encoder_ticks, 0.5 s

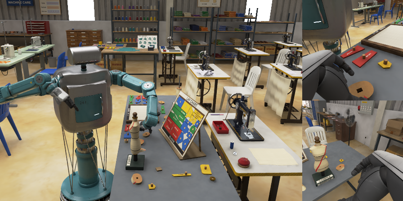R joints 104 70 -68 120 91 -63 67, 488 -198 336, 1 58 -82, 100 0 1, 41, tips 15 8 125, 15 85 126, 6 43 74. L joints 92 28 -112 63 119 -109 -104, 424 294 41, -30 49 -82, 86 51 -1, 37, tips 15 -11 124, 15 -83 125, 7 -43 74. Torso joints 258. Base. Camera 1861 -579 854, -80 51 -33, 53 84 1
3234,2841,1271,3419,3082,1326,2809,41,15,8,125,15,85,126,6,43,74,3099,2370,770,2762,3399,810,860,37,15,-11,124,15,-83,125,7,-43,74,258,0,0,2048

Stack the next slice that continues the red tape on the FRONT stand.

3234,2841,1271,3419,3082,1326,2809,41,15,8,125,15,85,126,6,44,74,3062,2361,769,2730,3377,830,837,37,15,-11,124,15,-83,126,7,-43,74,258,0,0,2048
